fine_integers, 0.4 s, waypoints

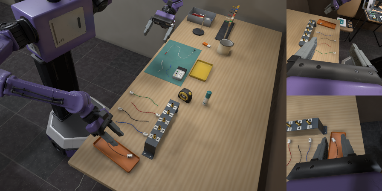R 670 -244 147, 70 20 -68, 27 -96 0, 38. L 504 208 320, 15 -87 -46, -98 -18 2, 94. Camera 992 -562 903, -38 55 -74, 78 62 6
67040,-24357,14748,-27574,-3807,-11967,3776,50355,20756,32032,17154,-14230,10230,9400

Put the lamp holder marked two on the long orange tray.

66439,-24449,15611,-27468,-3807,-12211,3776,50396,20774,32017,17167,-14226,10231,9400
